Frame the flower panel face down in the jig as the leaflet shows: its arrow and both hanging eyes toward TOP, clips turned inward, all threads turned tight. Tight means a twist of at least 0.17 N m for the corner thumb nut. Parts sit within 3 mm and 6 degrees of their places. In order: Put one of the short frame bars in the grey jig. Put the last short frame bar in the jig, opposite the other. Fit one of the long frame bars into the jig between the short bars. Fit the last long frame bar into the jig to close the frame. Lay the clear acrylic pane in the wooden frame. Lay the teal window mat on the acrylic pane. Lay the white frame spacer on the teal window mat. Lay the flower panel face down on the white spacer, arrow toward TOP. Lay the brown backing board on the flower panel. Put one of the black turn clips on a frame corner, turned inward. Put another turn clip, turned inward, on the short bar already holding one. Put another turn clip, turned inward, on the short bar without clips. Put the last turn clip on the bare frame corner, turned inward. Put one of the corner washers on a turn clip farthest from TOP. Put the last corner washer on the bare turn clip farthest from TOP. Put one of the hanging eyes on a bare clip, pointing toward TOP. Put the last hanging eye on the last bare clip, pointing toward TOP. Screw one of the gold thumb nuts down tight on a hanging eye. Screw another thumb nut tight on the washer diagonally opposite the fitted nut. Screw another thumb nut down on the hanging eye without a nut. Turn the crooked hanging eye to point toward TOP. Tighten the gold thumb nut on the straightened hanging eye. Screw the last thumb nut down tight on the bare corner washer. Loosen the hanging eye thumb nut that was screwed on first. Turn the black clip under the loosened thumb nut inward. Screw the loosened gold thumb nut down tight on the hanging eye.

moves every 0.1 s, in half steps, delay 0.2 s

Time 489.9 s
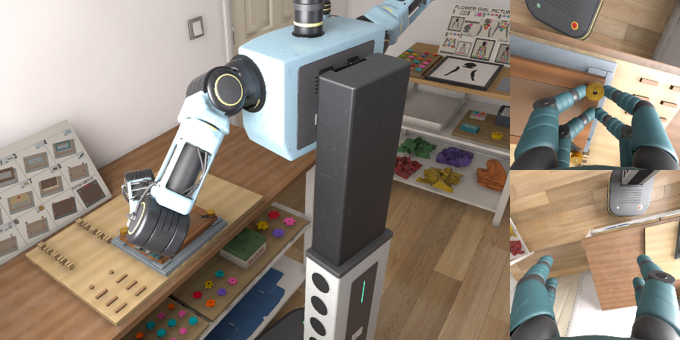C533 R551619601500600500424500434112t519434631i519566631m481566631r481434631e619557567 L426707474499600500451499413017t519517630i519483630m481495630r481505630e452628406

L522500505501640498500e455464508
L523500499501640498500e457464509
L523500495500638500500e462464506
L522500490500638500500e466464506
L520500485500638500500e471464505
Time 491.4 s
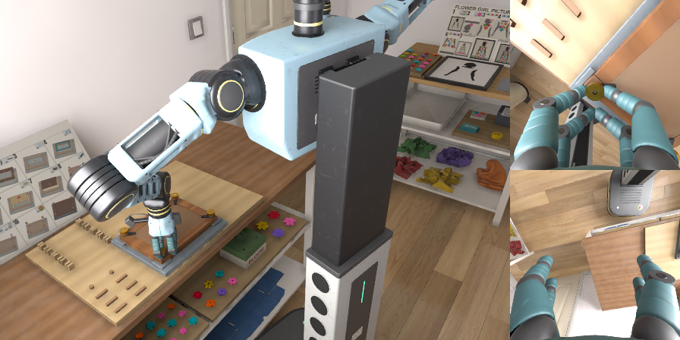C533 R551619601500600500425500434112t519434631i519566631m481566631r481434631e619557567 L435707472500600500490500600017t519517630i519483630m481495630r481505630e432609409

L498500506500450500500t500501500i500499500m500499500r500501500
L496498511500410500500t500503500i500497500m500497500r500503500
L491498514500380500500t500505500i500495500m500495500r500505500
L489500515500366500500t500507500i500493500m500486500r500513500e525536496
L485500514500362500500t500506500i500494500m500486501r500513501e530538493
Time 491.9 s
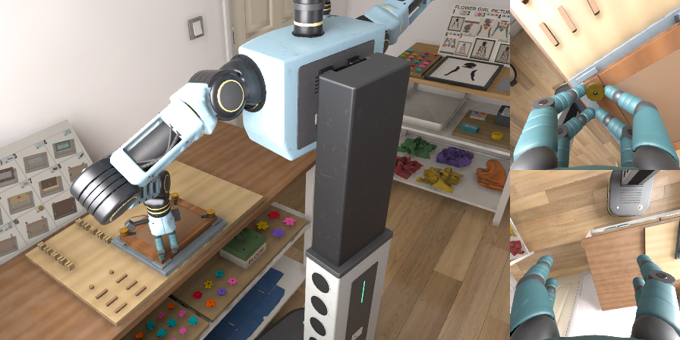C533 R551619601500600500425500434112t519434631i519566631m481566631r481434631e619557567 L435707473500600500457500590023t518520630i519480631m481493630r481508630e433611409

L484500510500360500500t500501501i500499500e534540492
L481498506499360502500t500498501r500506501
L478498501499360502500i500502500m500497500
L478498497499360502500
L480500491500362500500m500499500e547536490
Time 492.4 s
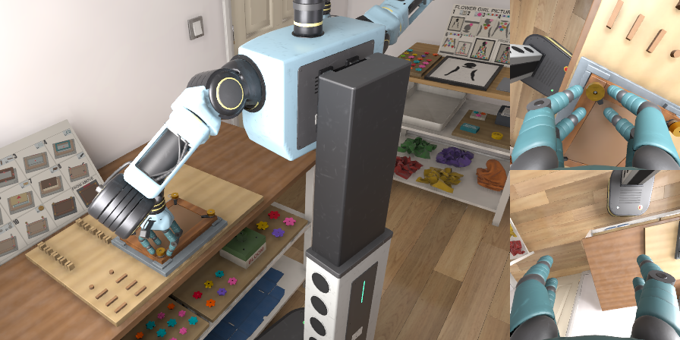C533 R551619601500600500425500434112t519434631i519566631m481566631r481434631e619557567 L431707476500600500400500508032t518524631i519476631m481479631r481521631e439618408

L483500488500362500500e554540489
L485500482499362502500e562542491
L488500479499360502500e566542492
L493498477499360502500e573542497
L497500476500360500500
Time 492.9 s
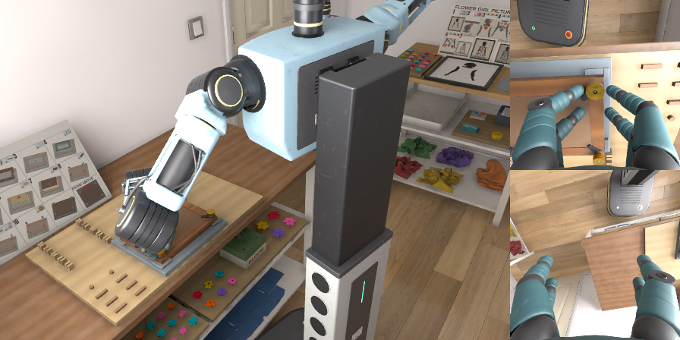C533 R551619601500600500425500434112t519434631i519566631m481566631r481434631e619557567 L427706474501600500444500417030t518523631i519477631m481477631r481523631e449626406

L501498477499362502500
L505500478499362502500
L511500478499362502500
L515500482500360500500
L518500485500360500500t500494500i500504500m500504500r500495500
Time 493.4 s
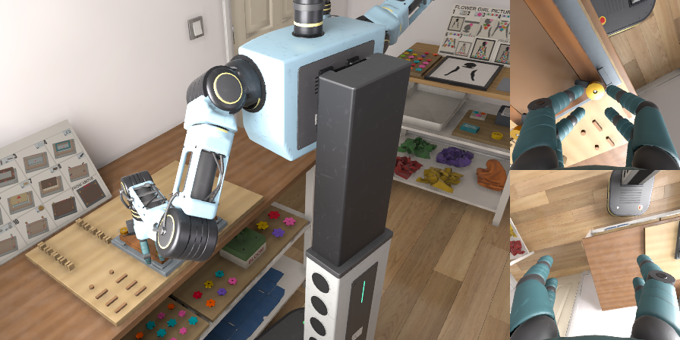C533 R551619601500600500424500434112t519434631i519566631m481566631r481434631e619557567 L426706469500600500545500411030t518523631i519477631m481477631r481523631e466636406

L521500488498360499500
L523500493497362501500t500494500i500504500m500505500r500495500
L523498499497362501500t500499499i500504500m500504500r500495499
L522498505499362502500t500500499i500504500m500504500r500495500
L520498509500360500500i500499500m500504500r500495500
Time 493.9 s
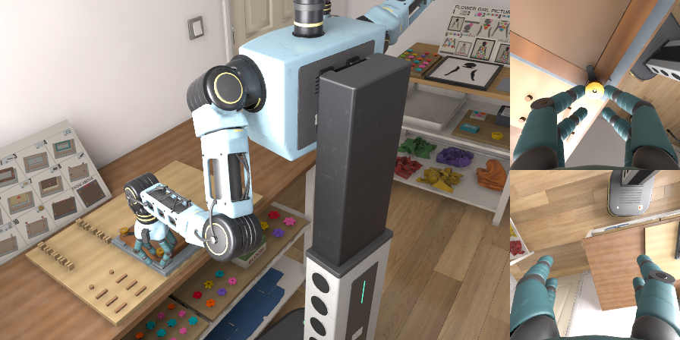C533 R551619601500600500425500434112t519434631i519566631m481566631r481434631e619557567 L431706466500600500600500506021t518518632i519481631m481482631r481517631e490645418

L519500513500360500500m500504500r500496500
L515500518498362499500m500504500r500495500e553510587
L511500518497370501500t501500500m500504500r500495500e530504554
L506498515497408501500m500504500r500495500e513500523
Lm500504500r500495500
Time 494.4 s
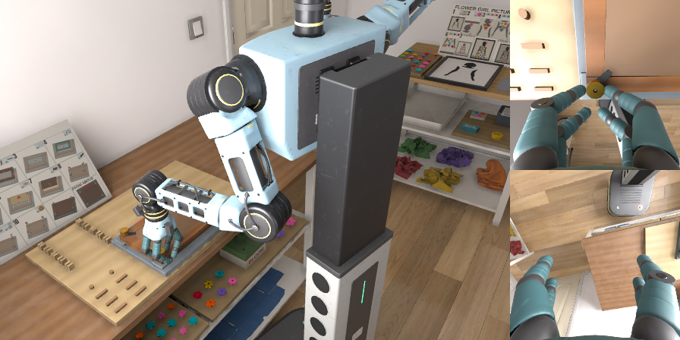C533 R551619601500600500424500434112t519434631i519566631m481566631r481434631e619557567 L435706469501600500553499585023t518519631i519480631m481487631r481511631e503649435

Lm500504500r500495500
L499500497m500504500
Lt499500500m500505500
L499500497500508500500t499496499i500506499m500505498r500494497
L494500492502546501500t500489496i500516494m500514492r500485491
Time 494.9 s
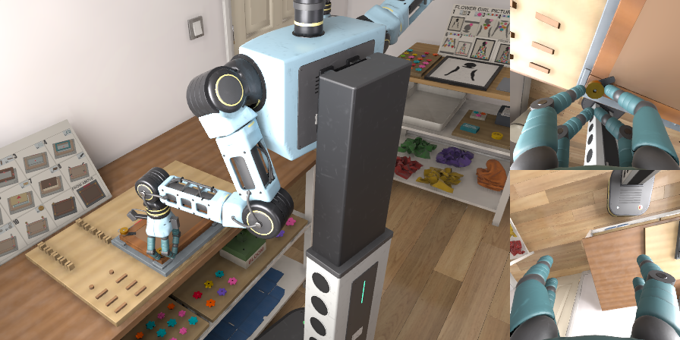C533 R551619601500600500425500434112t519434631i519566631m481566631r481434631e619557567 L435706470500600500525500597024t519520631i519480631m481492631r481506632e504649438

L492500485502592501500t500484493i500524489m500522486r500476485
L487500481502626501500t500484494i500525489m500523486r500476485
L484500480500638500500t500485494e427480398
L480500485500640500500
L478500489501642498500
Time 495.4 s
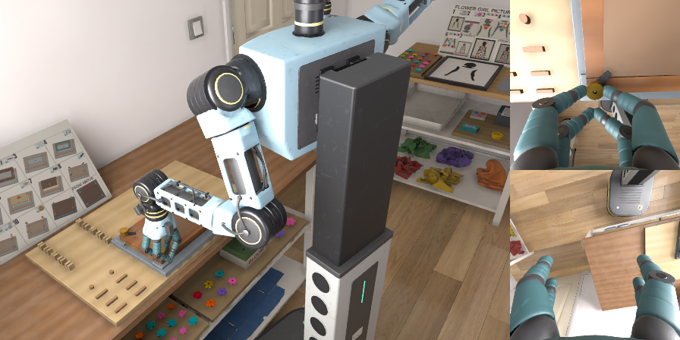C533 R551619601500600500425500434112t519434631i519566631m481566631r481434631e619557568 L434706468499600500571501570018t519517630i519483630m481494630r481504630e499648429

L477500494501642498500
L477500499501642498500
L477500505501640498500
L480500508501640498500
L483500513501640498500
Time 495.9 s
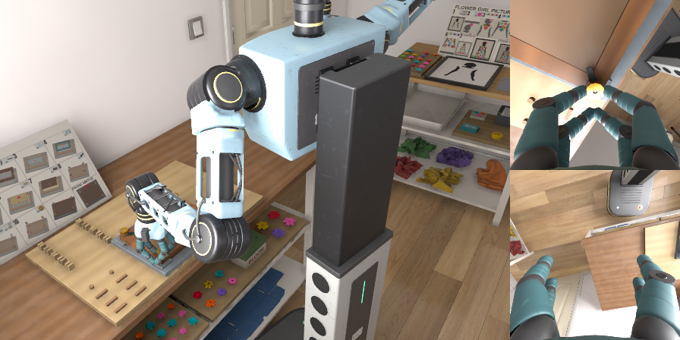C533 R551619601500600500425500434112t519434631i519566631m481566631r481434631e619557567 L429706467500600499592500462017t519517630i519483630m481494630r481504630e476639408

L486500516502640501500
L489500520502640501500
L493500521501640498500
L499500521501640498500
L504500520501640498500
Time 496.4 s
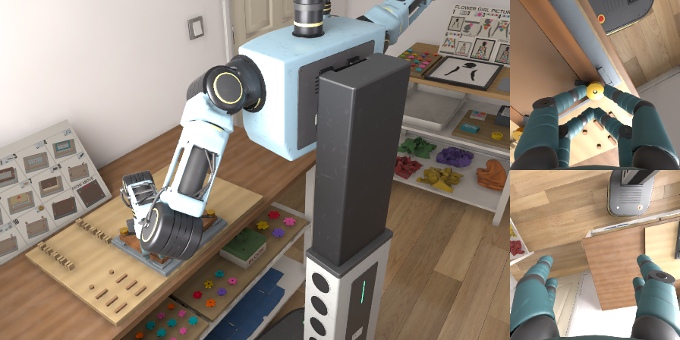C533 R551619601500600500425500434112t519434631i519566631m481566631r481434631e619557567 L426706471500600500512500401017t519517630i519483630m481494630r481504630e456629404

L508500520500640500500
L513500517500640500500e447466514
L516500514500640500500e456470513
L520500511501640498500e462472513
L522500505501640498500e465472511
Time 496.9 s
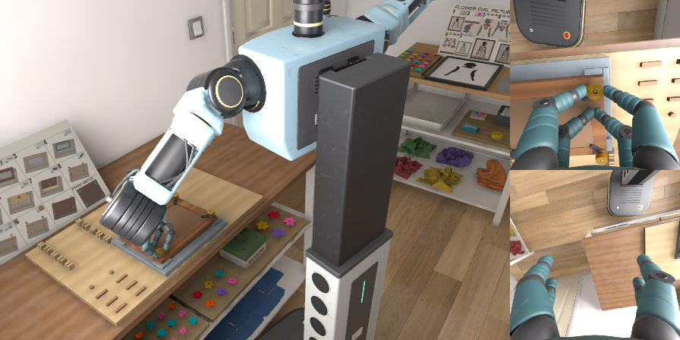C533 R551619601500600500425500434112t519434631i519566631m481566631r481434631e619557567 L427706475500600499425499433017t519517630i519483630m481494630r481504630e444622406

L523500501501640498500e470472509
L523500495500640500500e473470506
L522500490500640500500e475470504
L519500487500640500500e478470503
L516500482501640498500e480468502
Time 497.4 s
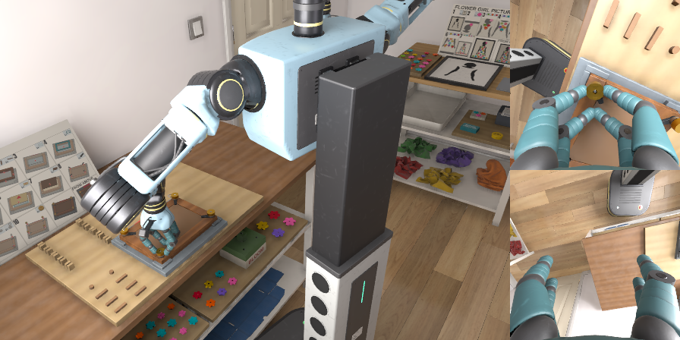C533 R551619601500600500425500434112t519434631i519566631m481566631r481434631e619557567 L432706476500600499405500533017t519517630i519483630m481494630r481504630e436616409

L513500479501640498500
L509500478501632498500
L506500483500594500500
hold
hold
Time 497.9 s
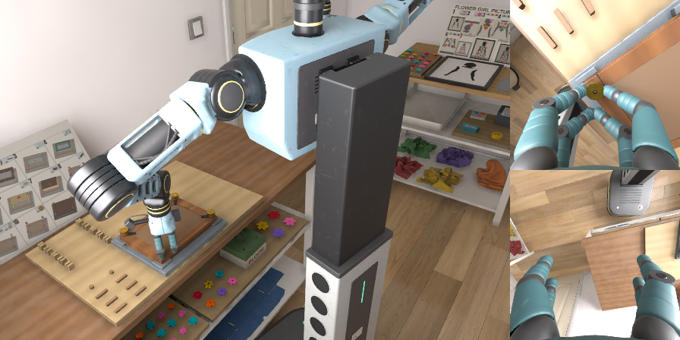C533 R551619601500600500425500434112t519434631i519566631m481566631r481434631e619557567 L435706472500600500480500598017t519517630i519483630m481494630r481504630e432609409

Lt499488495i501519491m500519489r500480488
Lt499493498i501512496m500512494r500487494
Lt500496499i501507497m500507496r500492496
L503500499500496500500t500498500i500502500m500503499r500497499
L502500501500486500500t501500500i500499500m500499500r500501500
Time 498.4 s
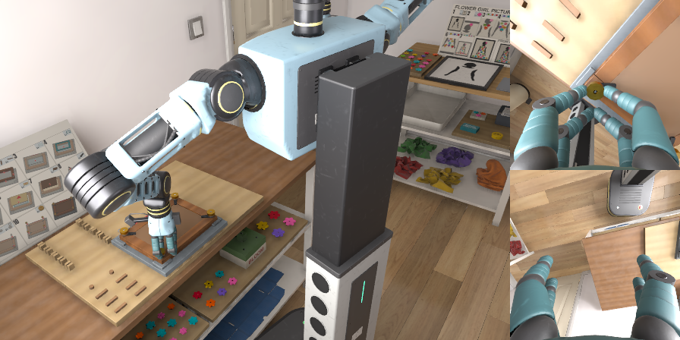C533 R551619601500600500425500434112t519434631i519566631m481566631r481434631e619557567 L435706472500600500492500600018t518518630i519483630m481493630r481504631e431608409

L500500506500450500500t500502500i500497500m500498500r500503500
L496500513500408500500t500504500i500495500m500496500r500505500
L491500516500376500500t500507500i500493500m500487500r500516500
L488500517500360500500t500507500
L485500514502356501500t500502500i500500501m500490500e523532495
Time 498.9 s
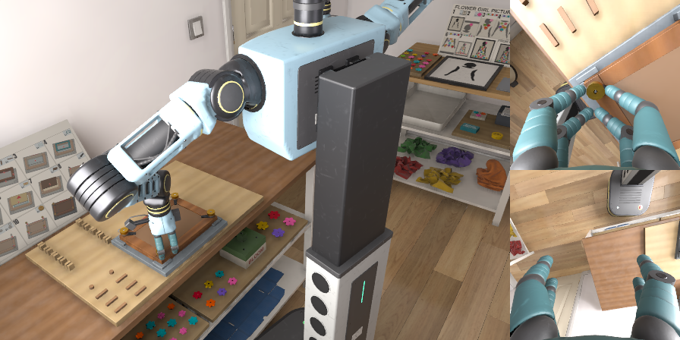C533 R551619601500600500425500434112t519434631i519566631m481566631r481434631e619557567 L435706473500600499458501591027t519522631i519479630m481489631r481508631e432609409

L482500511502356501500t500497500e526532492
L479498506500356500500r500503500e528532490
L478498501500356500500i500501500
L478498495500356500500r500501500
L480500491499356502500
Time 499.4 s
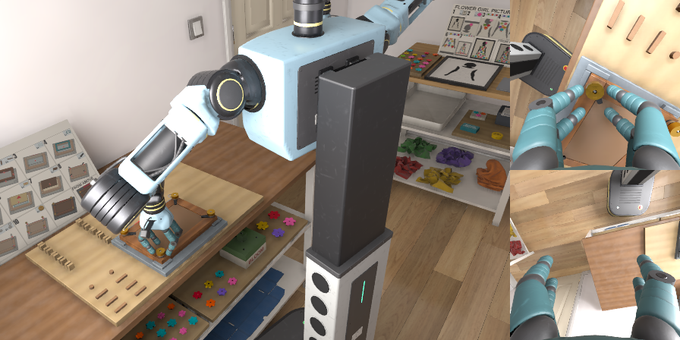C533 R551619601500600500424500434112t519434631i519566631m481566631r481434631e619557567 L431706476500600500400500505029t519523631i519477631m481478631r481522631e436616408

L482500485499356502500e545532485
L485500482500356500500
L490500478500356500500
L495500477500356500500
L500500475499354502500e577544492
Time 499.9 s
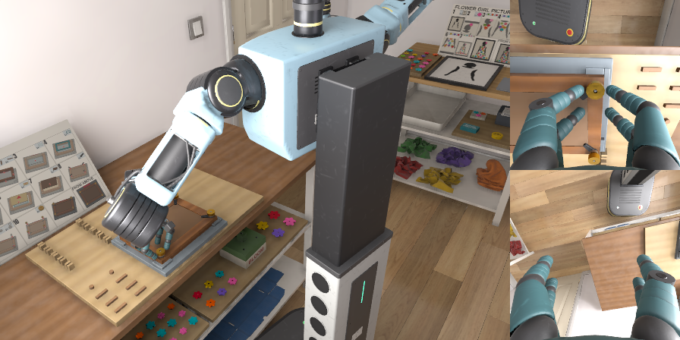C533 R551619601500600500425500434112t519434631i519566631m481566631r481434631e619557567 L426706474501600500450500414029t519523631i519477631m481478631r481523631e445622406

L502500475499354502500e585548497
L508500475499356502500e592550503
L513500479500356500500e595550513
L518498483500356500500
L521498488500356500500t500496500i500505500m500504500r500495500
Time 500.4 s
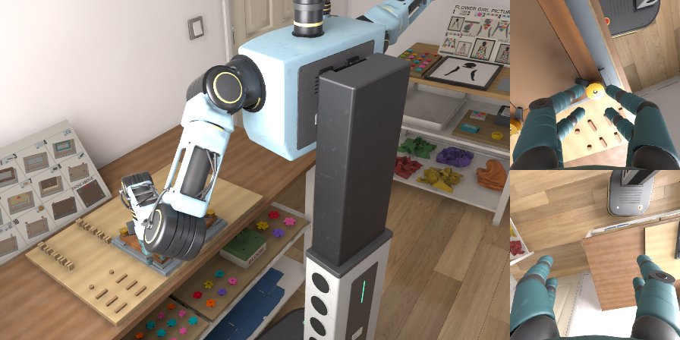C533 R551619601500600500425500434112t519434631i519566631m481566631r481434631e619557567 L426706469500600501554500416029t519523631i519477631m481478631r481523631e461632404

L522500490497356501500
L525500496497356501500t500496500i500505500m500504500r500495500
L525500502497356501500t500496500i500505500m500504500r500495500
L523500508500356500500t500501500i500501500m500504500r500495500
L521500513500356500500m500504500r500495500
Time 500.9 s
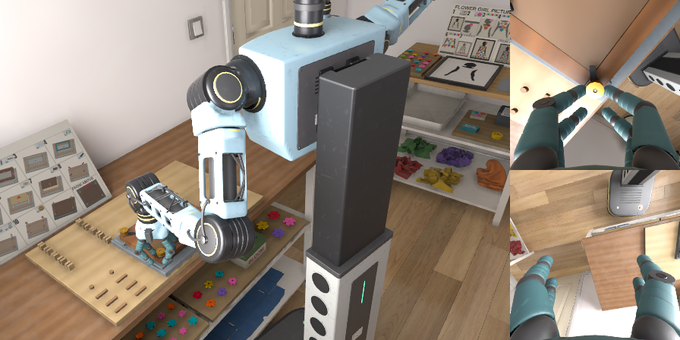C533 R551619601500600500424500434112t519434631i519566631m481566631r481434631e619557567 L431706466500600500599500510021t519519631i519481632m481481631r481518631e483642411

L518500516500356500500m500504500r500495500
L512500521497356501500m500504500r500495500e566518606
L510500522497364501500m500504500r500495500e544510582
L505500516497406501500m500504500r500495500e520504547
L501498509499452502500m500504500r500495500e507502517
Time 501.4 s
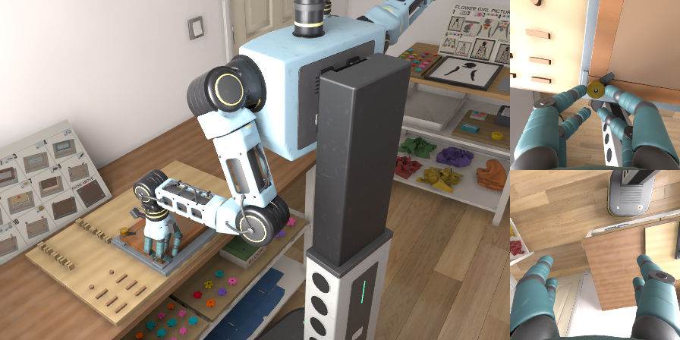C533 R551619601500600500424500434112t519434631i519566631m481566631r481434631e619557567 L435706470500600500527500596023t519520631i519481632m481488631r481510631e503649435

Lm500504500r500495500
Lm500504500
L498500499m500504500
L499500497500510500500t500498499i500506498m500504498r500495498
L496500492500550500500t500493498i500512496m500510495r500489494
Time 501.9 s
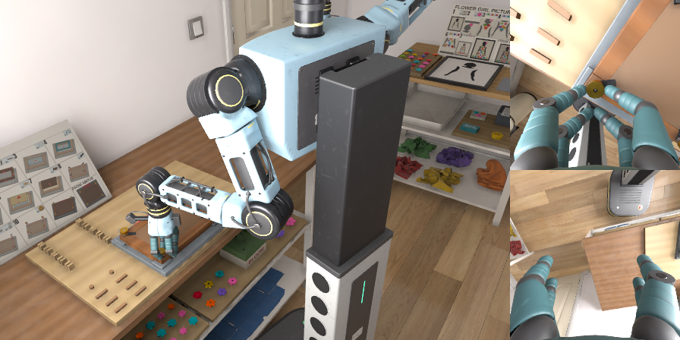C533 R551619601500600500425500434112t519434631i519566631m481566631r481434631e619557567 L435706471500600500506500600023t519520631i519481632m481492631r481506632e504649437

L493500483500596500500t500493498i500514495m500511494r500487493
L488500479500630500500r500488494e439482399
L484500480503642499500t500493498i500516494m500513494r500486493e423474394
L480500483501646498500t500491497i500518492m500515492r500484491
L479500487501646498500t500489496i500521491m500518490r500482489
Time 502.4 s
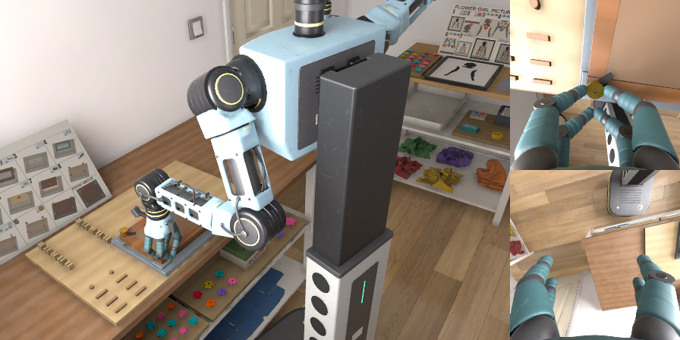C533 R551619601500600500425500434112t519434631i519566631m481566631r481434631e619557567 L434706469499600499558501582019t519518630i519483631m481493630r481504631e499648428

L477500492501646498500t500487495i500522490m500520489r500479488
L475500498501646498500t500485494i500524489m500522487r500477486
L475500504503646499500i500525488m500523486r500477485
L479500508503646499500
L481498513501644498500
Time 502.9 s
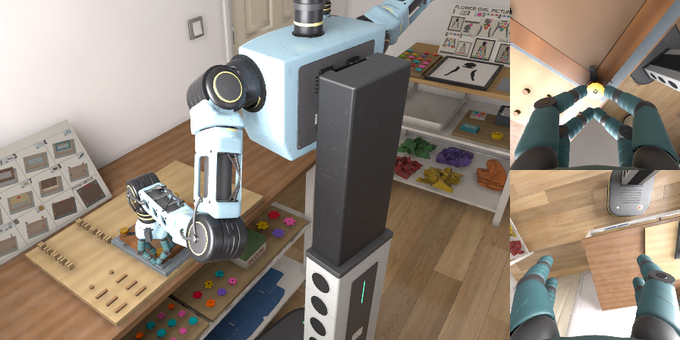C533 R551619601500600500425500434112t519434631i519566631m481566631r481434631e619557567 L430706467500600499599500485018t519518630i519484631m481493630r481503630e479640409

L484498516500644500500
L489500520500644500500
L493500521500644500500
L499498523501644498500
L503498522501644498500
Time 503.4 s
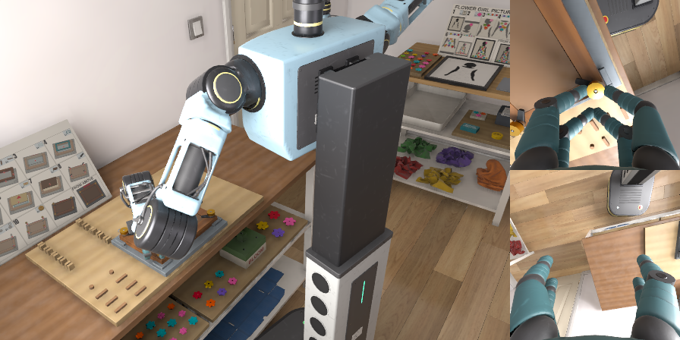C533 R551619601500600500425500434112t519434631i519566631m481566631r481434631e619557567 L426706471499600500521500402018t519518630i519484631m481493630r481503630e454627404

L508500521501644498500
L513500519501644498500
L518498515501644498500
L520498511502644501500e466476512
L523500506502644501500e473478510
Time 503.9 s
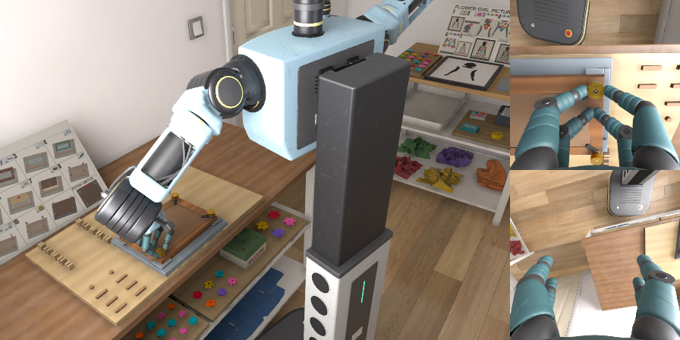C533 R551619601500600500425500434112t519434631i519566631m481566631r481434631e619557567 L427706475500600499430500428018t519518630i519484631m481493630r481503630e442620407

L525500502500646500500e476480509
L524500497500646500500e476476509
L521500492501646498500e479474506
L520498485501644498500
L516500482500644500500
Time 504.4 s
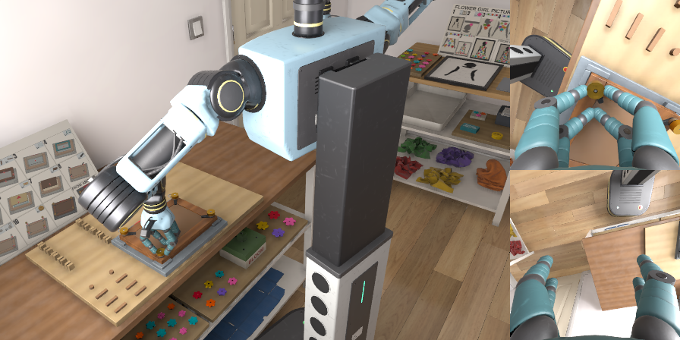C533 R551619601500600500425500434112t519434631i519566631m481566631r481434631e619557567 L432706476500600500405500530018t519518630i519484631m481493630r481503630e435615409

L513500479500644500500
L509500478500638500500
L505500485500596500500
L503500492500550500500
hold
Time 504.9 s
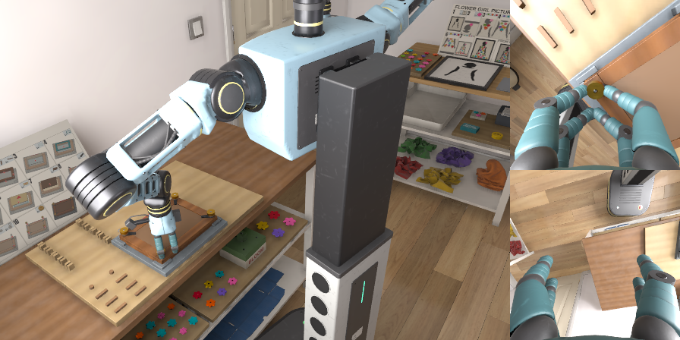C533 R551619601500600500425500434112t519434631i519566631m481566631r481434631e619557567 L435706472500600500480500598018t519518630i519484631m481493630r481503630e431609410

hold
hold
L500500500500496500500t500489496i500519492m500518491r500482490
L499500502500486500500t500496499i500507498m500506497r500494497
L497500508500448500500t500501500i500499500m500499500r500501500
L496500513500408500500t500503500i500497500m500497500r500503500
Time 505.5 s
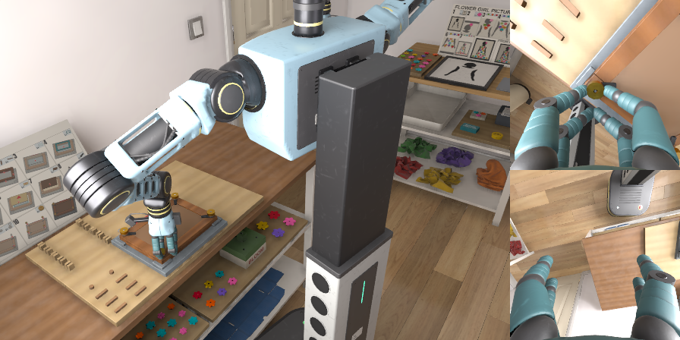C533 R551619601500600500425500434112t519434631i519566631m481566631r481434631e619557567 L435706472500600500492500600018t519518630i519484631m481493630r481504630e430607410

L492500516502376501500t500505500i500496500m500495500r500505500
L488498517502364501500t500508501i500494500m500487500r500516500e518530497
L485498514502360501500t500504501
L482498511500358500500t500499501i500498500m500491500r500512500
L479500506500358500500m500495500r500506500
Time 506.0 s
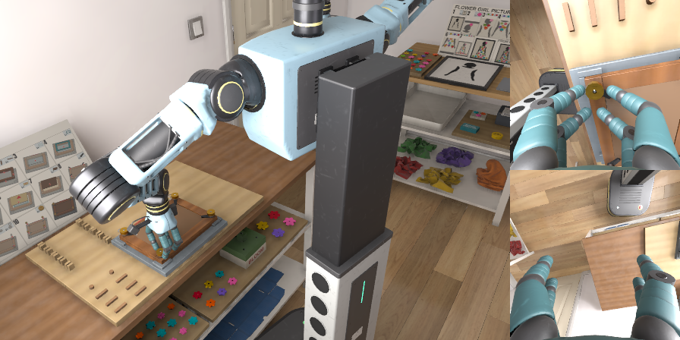C533 R551619601500600500424500434112t519434631i519566631m481566631r481434631e619557567 L433706475500600500425500567031t519525630i519478631m481484631r481514631e432611410

L478500501500358500500t500498500i500501500
L480500496500358500500e527524490
L480498489500358500500e532524487
L482498485500356500500
L485500482500356500500
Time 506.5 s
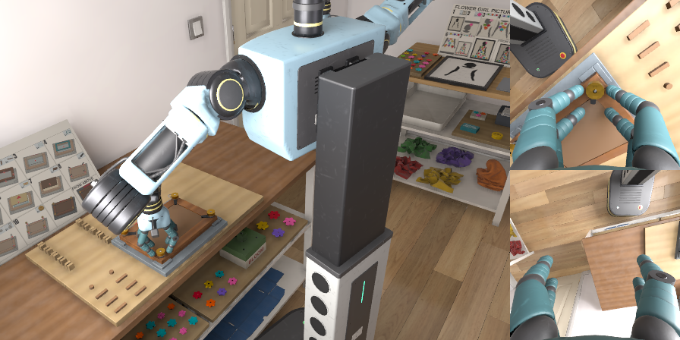C533 R551619601500600500424500434112t519434631i519566631m481566631r481434631e619557567 L429706476500600500406500466029t519523631i519477631m481477631r481522631e437617408

L489500482500358500500
L492500479499358502500e556534483
L497500476499358502500e566540484
L502500475499358502500e576544487
L508500475500358500500e580546493
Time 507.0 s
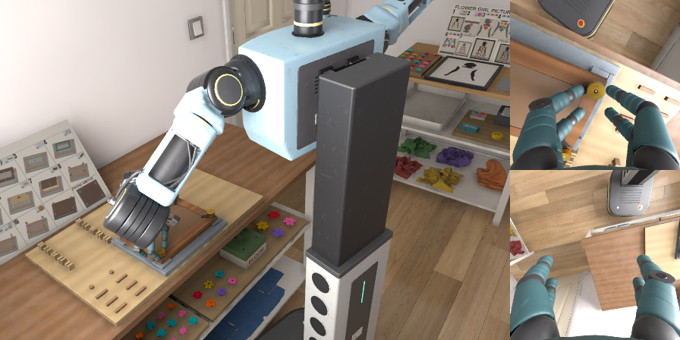C533 R551619601500600500425500434112t519434631i519566631m481566631r481434631e619557567 L426706472500600500487500401029t519523631i519477631m481477631r481522631e446622405

L511498478500358500500e589548500
L516500482500358500500
L520500485497358501500
L523500489497358501500
L523500495497358501500t500495500i500505500m500504500r500495500
